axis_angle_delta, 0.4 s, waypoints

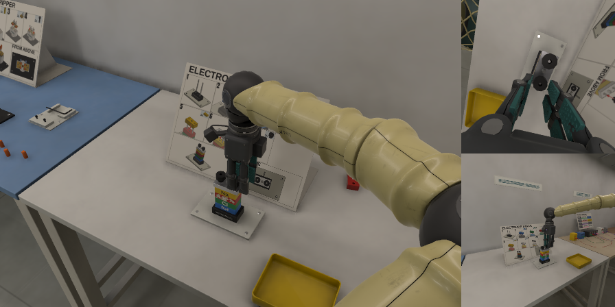R 742 -36 142, 0 0 -100, 99 15 0, 31. Base. Camera 200 -351 744, 65 41 -64, 54 -84 1

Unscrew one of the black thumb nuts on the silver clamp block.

position: -1.1 0.3 0.0; rotation: 0.00 0.00 -1.00 47.5
base: 0.0 0.0 0.0
